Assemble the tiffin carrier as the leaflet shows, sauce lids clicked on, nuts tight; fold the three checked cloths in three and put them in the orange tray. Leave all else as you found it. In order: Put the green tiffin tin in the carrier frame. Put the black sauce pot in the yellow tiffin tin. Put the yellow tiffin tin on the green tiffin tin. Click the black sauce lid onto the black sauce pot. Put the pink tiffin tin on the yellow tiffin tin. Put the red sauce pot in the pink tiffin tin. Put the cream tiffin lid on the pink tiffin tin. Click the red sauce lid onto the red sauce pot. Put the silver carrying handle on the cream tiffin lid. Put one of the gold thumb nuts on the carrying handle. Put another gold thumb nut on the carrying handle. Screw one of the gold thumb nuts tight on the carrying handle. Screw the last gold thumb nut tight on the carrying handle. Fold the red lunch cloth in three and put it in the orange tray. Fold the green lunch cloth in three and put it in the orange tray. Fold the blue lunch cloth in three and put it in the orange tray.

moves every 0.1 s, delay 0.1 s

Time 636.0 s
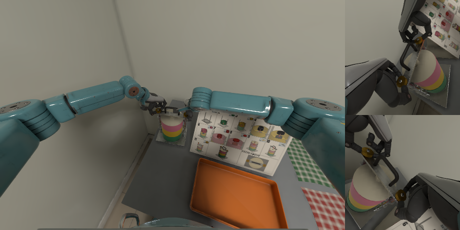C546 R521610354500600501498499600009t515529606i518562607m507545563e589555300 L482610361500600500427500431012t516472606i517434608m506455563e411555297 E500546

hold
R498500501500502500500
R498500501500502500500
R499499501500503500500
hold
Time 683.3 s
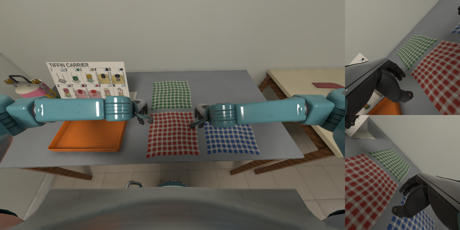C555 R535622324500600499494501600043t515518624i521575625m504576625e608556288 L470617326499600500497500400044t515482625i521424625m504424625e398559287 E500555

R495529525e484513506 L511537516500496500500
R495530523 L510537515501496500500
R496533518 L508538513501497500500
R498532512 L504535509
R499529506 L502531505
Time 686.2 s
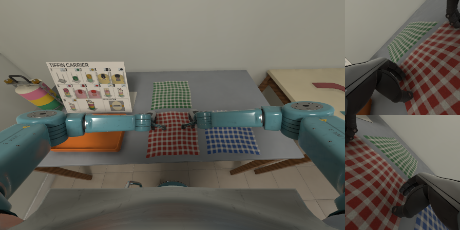C555 R533650338500600500497500600043t515518624i521575625m504576625e595569290 L476650336500600500503500400044t515483625i521424625m504424625e412575289 E500555

R500503500499500500500 L499503500
R500500500500500500500 L500500500
R501500500500500500500t501501500 Lm499500500
Lt501499499
hold
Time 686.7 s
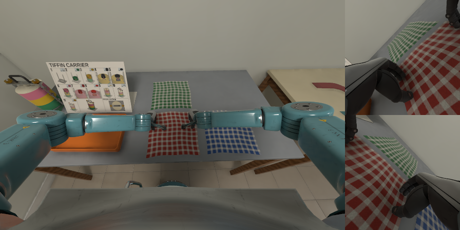C555 R533650338500600500497500600043t515518624i521575625m504576625e596570290 L476650336500600500503500400044t515483625i521424625m504424625e412575289 E500555

hold
Lt500501500
hold
R500501500 L500501500m501500500
R500502500 L500502500
R500503499 L500503500
hold
Rt500499500m500500501 L500503499499500499500
Rt500501500i500498500m500498500 Lt500498500i500502500m500502500
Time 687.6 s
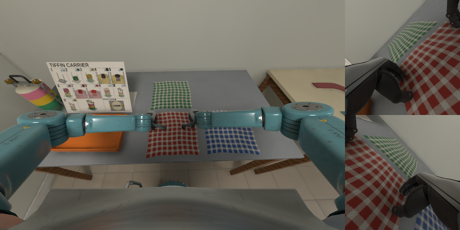C555 R530652342500600500495500600042t515518624i521575625m504576625e594572295 L474652339500600500505500400043t515483624i521424625m504425625e411577290 E500555

Rt500505500i500497500m500499500 Lt500494500i500504500
R501503498t501513498i500492499m500496499 L501503498t501485498i500509499m500505499
R501503497t502523495i500486497m500493498 L500503497t502475494i499516497m500508498
R501503497t503528491i499482495m500490497 L500503497t503472491i499518495m500510497
R500503497t502520493i499486496m500491498 L499502497t502481493i500514496m500509498
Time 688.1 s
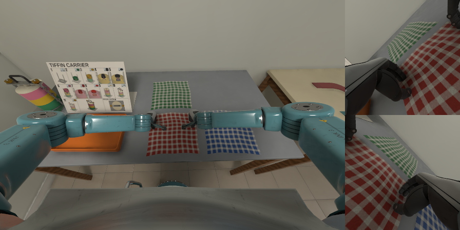C555 R531652342500600500495500600025t516529623i521568624m504572624e594572295 L474652338501600500505500400023t516469622i521433624m504430624e411577290 E500555

Rt500509498i500493499m500494500 L500501497t500494499i500506499m500506500
R500501498t499500501i500498500m500497501 L500501498t499505503i500500501m500501502
R500502497t499499502i500498500 L500502498t499508504i500498502
R500503497t499497502i500499500m500499501 L500503498
R500503497499500500500t499496502i500500501 L500503497m500500502
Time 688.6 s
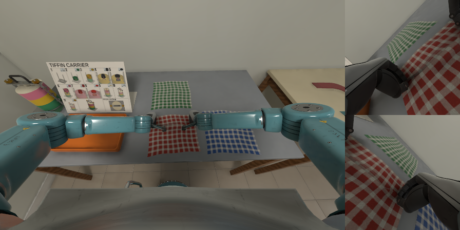C555 R533651337500600501497499600002t517543619i520558623m504563623e596570290 L476651334501600500504500400004t517459620i521442623m504438623e412576288 E500555

R500503497t499496502 L500503497t499503501
R500504497m500500501 L500503496t499501501i500499501
R500504496t500504499i500496499m500498500 L500504496t500494499i500503500m500502500
R500503496t501507498i500495499m500497500 L500504496t501487496i500508498m500504499
R500503496t502515494i500490497m500494499 L500503496t502481493i500512496m500506498
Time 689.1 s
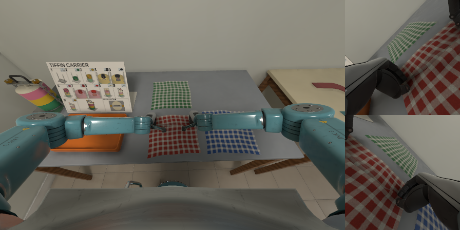C555 R531653340500600500495500600004t516540622i520557623m504561623e595572294 L474652336501600501505501400008t516463622i521440624m504439624e410578289 E500555

R501503497t502517493i500489496m500493499 Lt502483493i499512496m500506498
R501503497t502519491i500487495m500493498 L500503497t502482492i499512495m500506498
R500504497t502520491i499486494m500495498 L500503497t502481491i499514495m500507498
R500504496i499485494m500495498 L500503497t502480491i500515494m500507498
R500503496t502520490 L500503497t502480490m500507498
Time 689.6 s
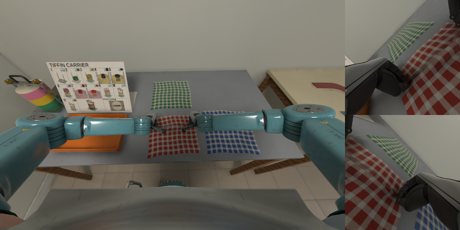C555 R531653339500600500495500600000t517543621i521556623m504555623e595573294 L474653335501600500505500400000t516457621i520444623m504444623e410578289 E500555

R501504496t502521490i499483493 L500503496t502479490i499516494
Rm500495498 Li498517493m501506497
R500504497 Lt502478490m501506498
Rt502521490i498483493m501494498 Lt502477489
R501503498
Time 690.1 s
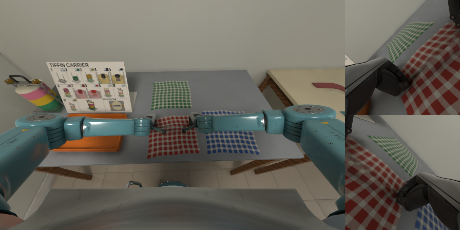C555 R531652338500600500495499600000t516543621i522556624m504555623e596573294 L475652334501600500505500400000t517457622i520444624m504447623e409578289 E500555

Rt503522490 L499503499i499518492m500507497
Rt503522489i499482492
Rt503523489m500494497 Lt503477489
hold
Li504519492
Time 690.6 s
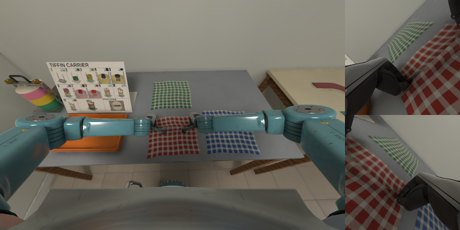C555 R530652337500600500495500600000t514543622i517556624m505554623e596573294 L475652334501600500505500400000t517456622i516444624m504449623e409578289 E500555

hold
Ri503481492 Li500520491
Lt499478488i492518492m500502499
Li490516493
hold
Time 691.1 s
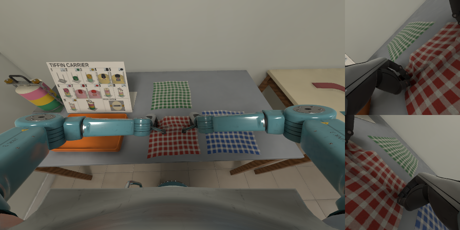C555 R531652337500600500495500600000t514543622i517556624m504554623e596573294 L474652334501600500505500400000t522455622i530446624m504453621e409578289 E500555

Li493518492
Lt502478489i499520491
Li502521491
hold
hold
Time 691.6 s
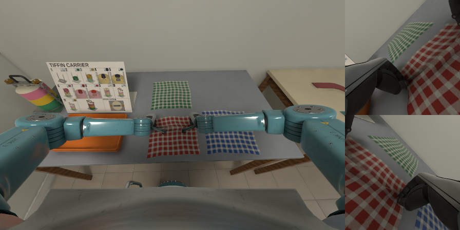C555 R530652337500600500495500600000t514543622i517556624m504554623e596573294 L475652334501600500505500400000t519454621i517443625m504454620e409578289 E500555

R501502500 L500503499t500478489
R501501500 L500501499m501501500
R501498500 L500498499i501523490
R501494500 L500495500
R501491499 L500492499m500501500
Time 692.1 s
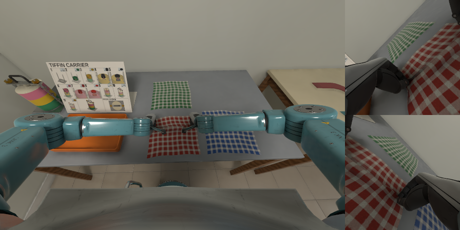C555 R533650333500600500497500600000t514543622i517556624m504554623e598571289 L476649330501600500504500400000t521453622i520442626m505455620e410576287 E500555

R500491498 L500491498
R500491496 L500491496
R500491495 L501491495
R501492494 L500492494
R501493494 L500492494
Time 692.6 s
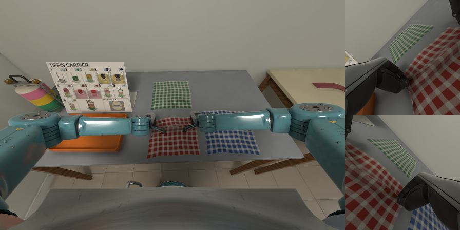C555 R533645331500600500497500600000t514543622i517556624m504554623e600568288 L477644328501600500503500400000t521453622i521442626m505455621e409574287 E500555

R501493494 L500492494
R500492494 L500493493t498478488
R500493494 L500494494
R501494495 L500494495
R501496496 L500495496
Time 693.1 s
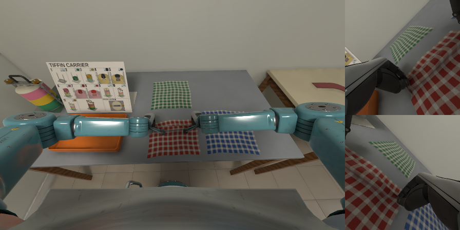C555 R533641328500600500497500600000t514543622i517556624m504554623e602567288 L476641325501600500504500400000t521453622i521442626m505455621e407574286 E500555

R500497497 L500497497
hold
hold
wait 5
R500500498 L500501498
R500500496e501498500 L500500496
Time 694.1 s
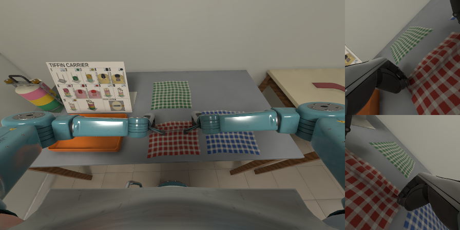C555 R533640327500600500497500600000t514543622i517556624m504554623e602567288 L476640324501600500504500400000t521453622i521442626m505455621e407573286 E500555

R501500493e502498500 L500500493
R501499491 L500499490e499499500
R501499488 L500500488
R500499487 L500499488
R500500486 L500500486
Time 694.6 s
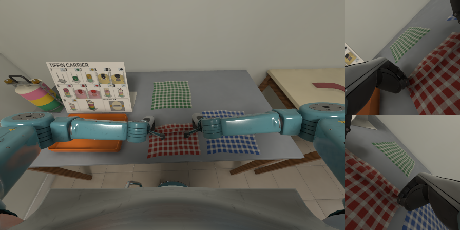C555 R534640322500600500497500600000t514543622i517556624m504554623e603567287 L477640320501600500503500400000t521453622i521442626m505455621e406574286 E500555

R501499486 L500499486
R501499487 L500499486
R501499487 L501500486
R501500486 L501500486
R500501486 L500500486
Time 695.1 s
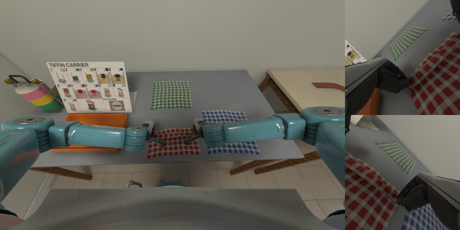C555 R534639315500600500497500600000t514543622i517556624m504554623e605568285 L477639312501600500503500400000t521453622i521442626m505455621e405576284 E500555

R501501487e501501498 L500501487e500502499
R501501487e501501498 L500502487e501502499
R501501487e501503497 L501502486
R501502486e501504497 L501502486
R501503486 L500502486
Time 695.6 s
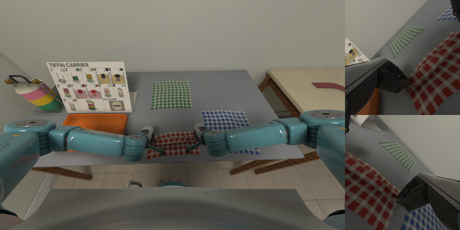C555 R534640308500600500497500600000t514543622i517556624m504554623e606570284 L477640305501600500504500400000t521453622i521442626m505455621e405577282 E500555

R500503487 L500502486
R500503487 L500503487
R500503487 L501503487
R501505487 L501504487
R501506488 L500506488
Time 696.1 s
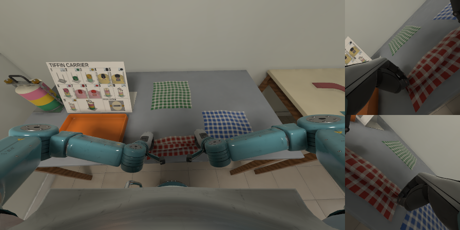C555 R535642300500600500497500600000t514543622i517556624m504554623e606573281 L477642297501600500503500400000t521453622i521442626m505455621e406581280 E500555

R501508488 L500508489
R500508490 L500509489
R500509490e498505498 L500510489e503505498
R501509490e498504498 L500509490
R501509492 L501509493
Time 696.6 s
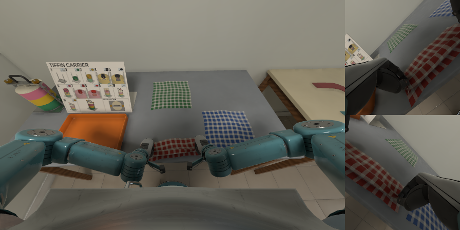C555 R535645295500600500497500600000t514543622i517556624m504554623e606576280 L477646292501600500504500400000t521453622i521442626m505455621e406583278 E500555

R500509494 L500509494
R500508496 L500507495
R500505498 L500505498
R500502499 L500503499
hold
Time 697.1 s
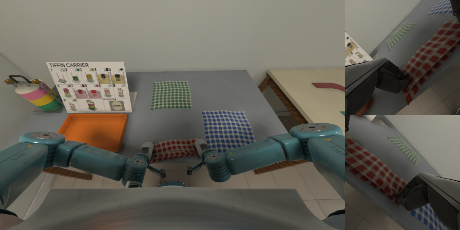C555 R535649293500600500497500600000t514543622i517556624m504554623e605578278 L477649290501600500504500400000t521453622i521442626m505455620e407586277 E500555

hold
L500500500
hold
R500500499t504521491i503482493m500495498 L500500499t497481490i498522490m500499500
R500499498t503510496i503489496m500499500 L500499498t496493497i499513495m500494503
R500499496t501493501i502503500m500506501 L500499496t494508501i499502498m499487504
R500499495t500487503i499508501m500508502 L500499496t493515502i497496499m499485504
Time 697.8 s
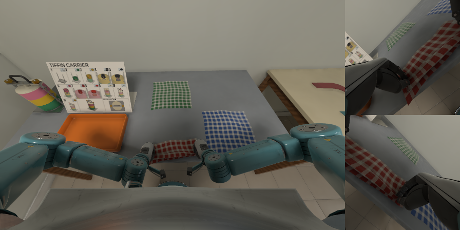C555 R535649292500600500497500600000t514544622i522554625m504554624e605579278 L477649289501600500504500400000t522454622i523442626m505452622e407586276 E500555

R500499495t501486503i499508501m500508502 L500499495t493514503i498499499m499489503
R500499496t500487502i499510501m500508501 L501499495t497515502i499492501m500489502
R501499496t500494500i499505500m500504500 L501498496t499506501i500496501m500495501
R501498496t500493500i500507500m500507500 L500498496t500508500i500491500m500492500
R500496496t500498500i500502500m500502500 L500496497t501501500i500497500m500498500
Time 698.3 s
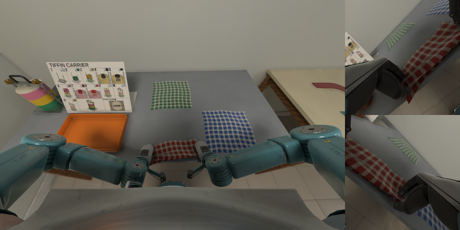C555 R535648290500600500497500600022t515528625i521566625m504565625e605579277 L477648287501600500504500400021t515471625i521436626m504435626e407587276 E500555

R500493497t500495500i500505500m500506500 L500494497t500506500i500493500m500494500
R500490499m500503500 L500489499t500502500i500498500m500498500
R500486503t500495500i500505500m500505500e501493505 L500485502t500506500i500494500m500494500
R500483507e502490507 L500483507t500503500i500498500m500498500
R500482511t500495500i500504500m500504500e502489507 L499483511t500506500i500495500m500494500
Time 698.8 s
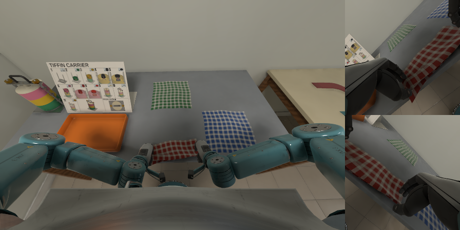C555 R535642290500600500497500600036t515521625i521573625m504573625e606577279 L477642287501600500504500400035t515478625i521428626m504428626e407585277 E500555

R500486510m500503500e502491505 L499487510
R499493505 L500493506
hold
R500500500 L500500500
hold
Rt501504500i500497500m500497500 Lt501495500i500504500m500504500
R500501502t501506500i500495500m500495500 L500501501500499500500t501493500i500506500m500506500
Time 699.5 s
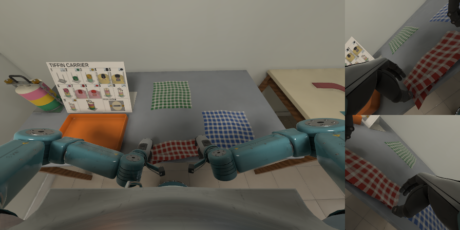C555 R535639292500600500497500600042t515518624i521575625m504576625e607574280 L477639289501600500504500400043t515482625i521425626m504424626e406583278 E500555

R499501505500499500500m500495500 L500501503t500493500i500506500
R499502508500498500500t500505500i500495500m500495500 L499502505500498500500t500494500i500506500m500506500
R499503510500497500500t500504500i500495500m500495500 L499503507500497500500t500499500i500502500m500501500
R499503513500497500500t500504500i500495500m500495500 L499504509500496500500t501492498i500506499m500504499e503499504
R498503514500497501500t500507499i500496499m500497499 L499504510501496501500t500498500i500502500
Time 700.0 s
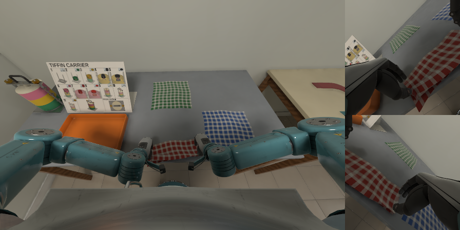C555 R535639295500600500494500600028t515525624i521568625m504569625e607573280 L477640291500600500507500400027t515474625i521433626m504431626e406583278 E500555

R499504515500496500500t500501500i500499500m500499500 L499504510501496501500t500494499i500505499m500503499
R499504515500496500500t500505498i500496499m500498499 L499504509500496500500t501489497i500508498m500504499
R499504515501496500500t500499500i500501500m500500501e500493504 L499506508500496500500t500502500i500499500m500501500
R498504514501496500500 L499507508500497500500
R498507512m500501500 L500508506m500499501
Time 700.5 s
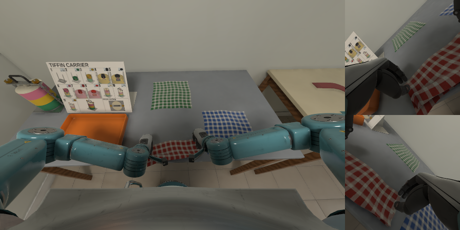C555 R534641303500600500488500599018t516531623i521563625m504565625e607571282 L476642296500600500514500401012t516465622i521440624m504436624e408583279 E500555

R499510510 L500509504
R500511507 L500509503
R500510504500499501500 L500508502
R500508503 L500506502
R500506502500500500500 L500504501
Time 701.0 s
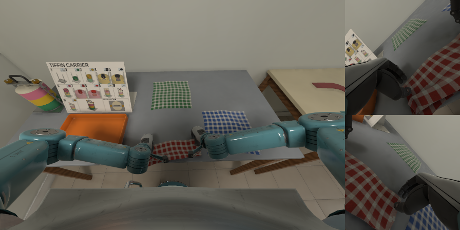C555 R534646308500600500485500599022t515529624i521566625m504566625e606571282 L476646299500600500515500401023t515472624i521435625m504435625e408584279 E500555

hold
R500501500 L500501500
hold
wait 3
L500501500
R500501500
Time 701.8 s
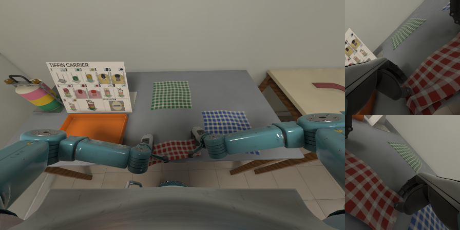C555 R534648309500600500485500599022t515529624i521566625m504566625e606572282 L476648299500600500515500401023t515472624i521435625m504435625e408585278 E500555

R500502500 L500502500
R500503500 L500502500
R500503500 L500503500
R500503500 L500503500
R500502500 L500503500
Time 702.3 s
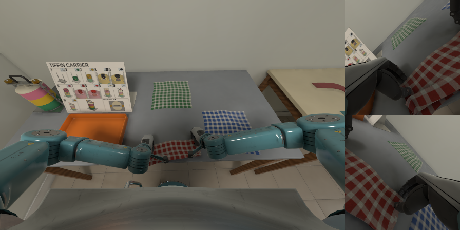C555 R534649308500600500485500599022t515529624i521566625m504566625e606572282 L476649299500600500515500401023t515472624i521435625m504435625e409585278 E500555

R500502500 L500502500
R500503500 L500502500
R500503500 L500503500
R499503500 L500503500
R500500500 L500499500
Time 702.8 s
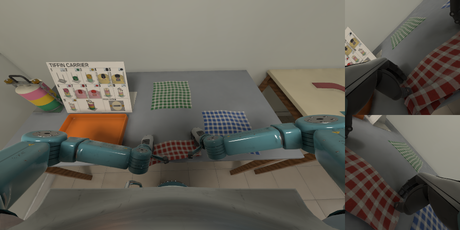C555 R534650308500600500485500599022t515529624i521566625m504566625e605573282 L476650299500600500515500401022t515472624i521435625m504435625e409586278 E500555

hold
Rt500499501
hold
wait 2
L500501500
R500501500
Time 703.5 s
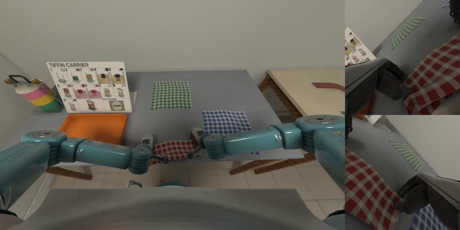C555 R534650308500600500485500599022t515529625i521566625m504566625e605573282 L476650299500600500515500401022t515472624i521435625m504435625e409586278 E500555

R500502500 L500501500
Rt500498500 L500502500
R500503500
Lt500500501
Rt500501500i500499500m500498500 L500502500t500498501i500502500m500502500
R500502499t501504499m500499500 Lt500494499i500504499m500502499
Rt501512497i500494499m500497499 Lt501487497i500509498m500505499
Rt502519494i500489497m500495498 Lt502485495i500509497m500506498
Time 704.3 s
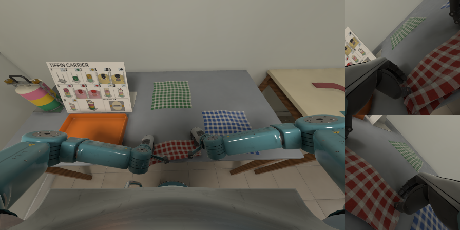C555 R532652312500600500483500599020t515530624i521565625m504565625e604575287 L475652302500600500517500401017t515469624i521438625m504436625e407588280 E500555

R500502500t502521493i500487496m500493498 Li500507498
R500502499500500500500t502518493i500488496m500493498 Lt501492498i500505499m500504499
Rt501511496i500492497 L500502499t500496499i500503499
R500502499t501508497i499493498 Lt500498500i500502500
Rt500504499i499495499m500499500 Lt500501500i500501500m500501500
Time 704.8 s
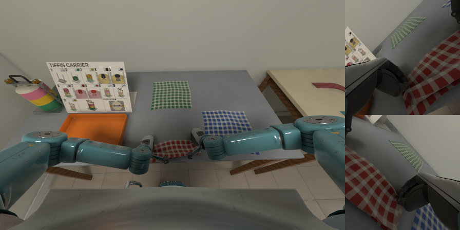C555 R533650308500600500485500599000t516545620i521558623m504558623e605574282 L476651299500600501515501401000t516458621i521444623m504442624e409586278 E500555

R500503500t500500501i499497500m500500501 Lt499503502i500500501m500500501
Lt499502501
R501503499m500499500 L500503499t500500501i500501500m500501500
Rt500503500i500495499m500498500 Lt500497500i500502500m500502500
R501503498t501507498i500493498m500497499 L500502499t500493497i500505498m500503499
Rt501510496i500490497m500496499 Lt501490496i500507498m501505499
Rt502516493i499486495m500493498 Lt501485494i499510496m501506498
R501503498t502518491i499484494m501493497 Lt502483492i499512495m501507497
Rt503521490i499483493m501492497 L500503499t502479490i499515493m500508496
